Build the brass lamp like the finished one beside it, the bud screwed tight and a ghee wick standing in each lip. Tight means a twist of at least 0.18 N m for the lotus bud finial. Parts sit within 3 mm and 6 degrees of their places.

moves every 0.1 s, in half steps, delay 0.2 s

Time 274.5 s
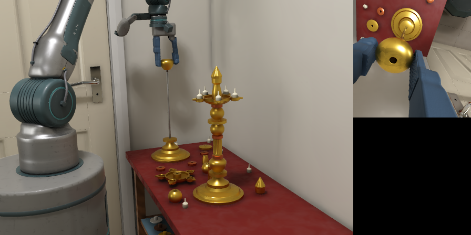C513 R480534644500600500404500474051e436456561

hold
R497512496
R497532496
R499546497504500500500
R500544500511500501500
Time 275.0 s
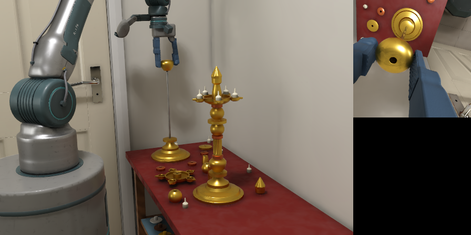C513 R480536644500600500404500474051e437456561

R498536499518500504500
R498528499526500506500
R498520499530500508500
R498516499530500508500
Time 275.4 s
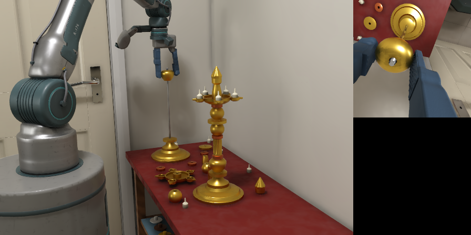C513 R480546644498600509404500474052e437455558

R500514500528500507500
R498516499528502507500
R498514499528502507500
R498514499528500507500
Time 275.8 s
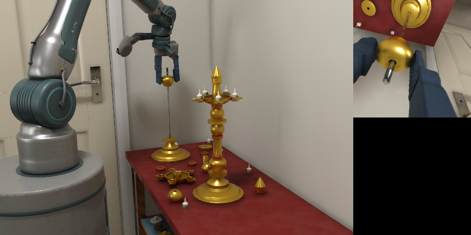C513 R480551645492596528404500473052e438452553

R500514500526500506500
R498516499524500505500
R498516499521500503500
R499520497516500503500
